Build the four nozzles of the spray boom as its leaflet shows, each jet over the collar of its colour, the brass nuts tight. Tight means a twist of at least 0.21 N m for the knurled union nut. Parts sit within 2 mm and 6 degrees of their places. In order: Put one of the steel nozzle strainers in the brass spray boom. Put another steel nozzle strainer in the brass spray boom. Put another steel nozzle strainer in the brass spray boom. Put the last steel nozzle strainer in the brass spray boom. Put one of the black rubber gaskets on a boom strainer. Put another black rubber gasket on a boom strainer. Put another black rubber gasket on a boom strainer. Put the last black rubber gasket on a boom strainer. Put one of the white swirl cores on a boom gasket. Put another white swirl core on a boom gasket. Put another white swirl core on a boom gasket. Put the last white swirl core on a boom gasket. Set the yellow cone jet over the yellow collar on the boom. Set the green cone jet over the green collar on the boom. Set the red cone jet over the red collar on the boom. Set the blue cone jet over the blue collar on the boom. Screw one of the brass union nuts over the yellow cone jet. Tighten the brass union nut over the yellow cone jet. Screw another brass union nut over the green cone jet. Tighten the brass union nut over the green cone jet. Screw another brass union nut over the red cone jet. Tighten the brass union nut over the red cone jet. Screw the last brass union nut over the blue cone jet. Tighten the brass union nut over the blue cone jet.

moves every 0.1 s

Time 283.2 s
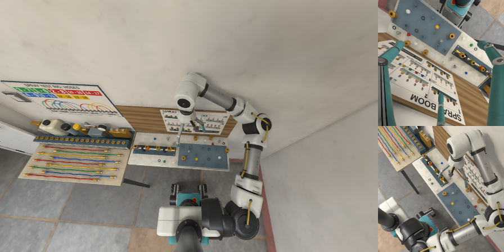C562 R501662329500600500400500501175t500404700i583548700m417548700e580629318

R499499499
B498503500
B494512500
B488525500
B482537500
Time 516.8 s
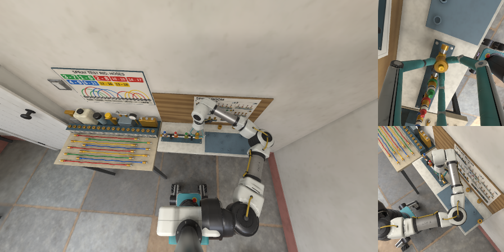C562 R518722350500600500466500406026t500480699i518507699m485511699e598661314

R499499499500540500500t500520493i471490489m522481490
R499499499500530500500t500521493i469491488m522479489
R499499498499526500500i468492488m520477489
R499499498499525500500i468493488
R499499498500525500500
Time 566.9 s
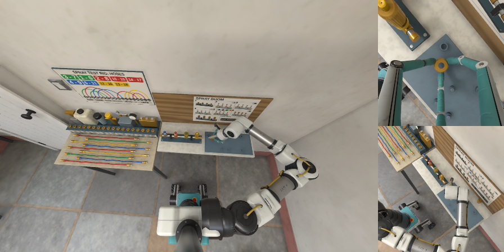C562 R549734350475594525594517530027t500481698i517510699m482510699e636662276

hold
hold
hold
hold
R499503500
R498506500
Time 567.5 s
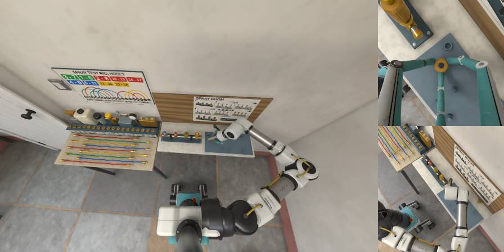C562 R548736348473593524592518534027t500481698i517510699m482510699e636662275

R498507500e500500500
R499506500t500512496i483489493m518490493
R499503499t500504499i494496498m506497498
Rt500499500i501500500m499500500
Rt500499500i501501500m499501500
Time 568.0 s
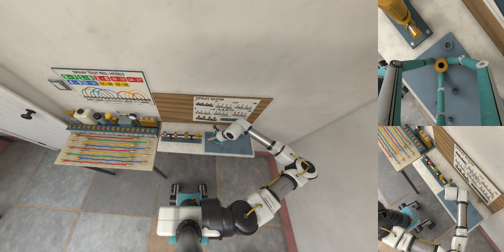C562 R548738349473593524593518533031t500479699i519511699m481511699e636662276

Rt500499500i501501500m499501500
Rt500498500i501501500m498501500
Rt500494500i505503500m495503500
Rt500493500i506503500m494503500
Rt500495501
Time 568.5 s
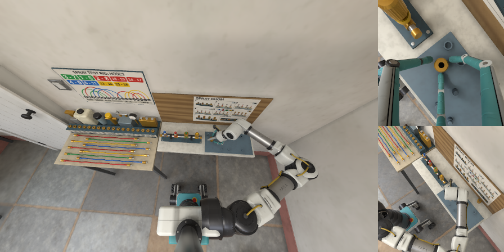C562 R548738349473593524592518534045t500472699i525515699m475515699e636662276

Rt500497501
R499499499499500499500
R498498500495500495500
R496498502491500490500
R495498503488500486500
R494498503487500485500
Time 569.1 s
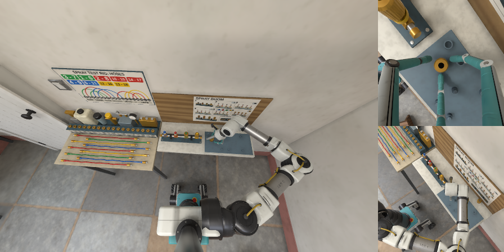C562 R548738349481597516594513532047t500470700i526515699m474515699e631662283

R495498503487500484500
R495497502487500485500
R496498501491500489500
R498498500
hold
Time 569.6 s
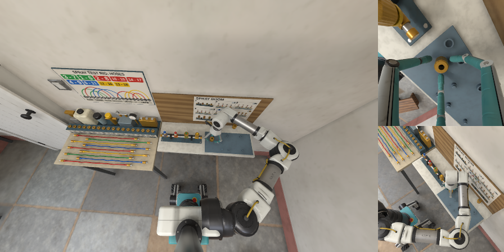C562 R548738348499600500595501531047t500470700i526515699m474515699e621660296

R500498499500500499500
hold
hold
R499499500
Rt500503500i498499500m502499500
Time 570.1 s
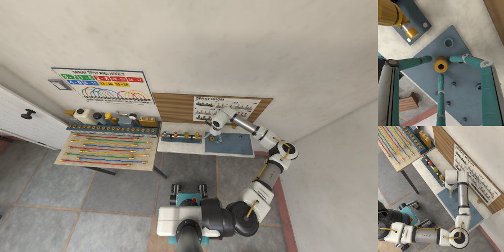C562 R548738349500600500595500531047t500470700i526515699m474515699e621660297

Rt500505500i496498500m504498500
Rt500505500m504498500
Rt500505500i496498500m504498500
Rt500505500i497498500m504497500
Rt500505500i497498500m504497500
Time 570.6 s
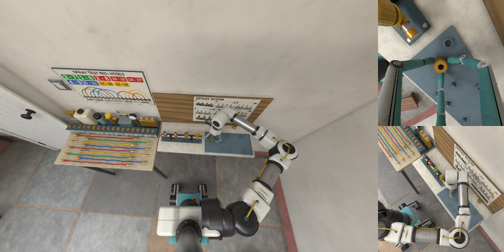C562 R548738349500600500595500531032t500479700i520512699m481511699e621660297

Rt500505500i497498500m504498500
Rt500499500i497498500m504498500
Rt500501500i500500501m501499500
Rt500506498i495497498m505496498
Rt500511497i489494496m511494496
Rt500512496i486492495m515492495
R499498499
R499491499m514491495
